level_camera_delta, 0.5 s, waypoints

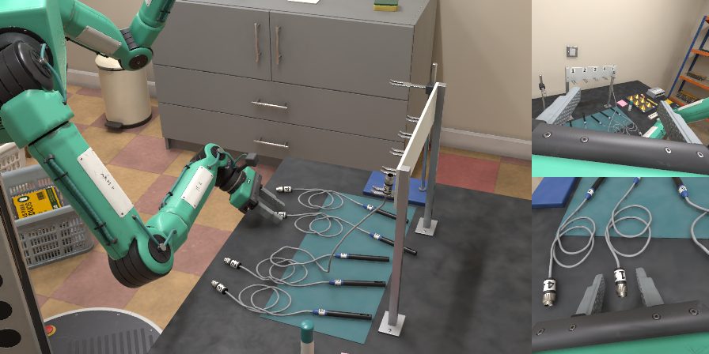R -12 1035 1391, 75 65 -9, -12 1 -99, 45. L -129 522 1636, 46 7 -88, -89 -2 -46, 110. Camera 1052, -2 56 83, 100 4 0

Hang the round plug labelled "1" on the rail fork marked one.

R503505499500500500500 L500500500500500500500
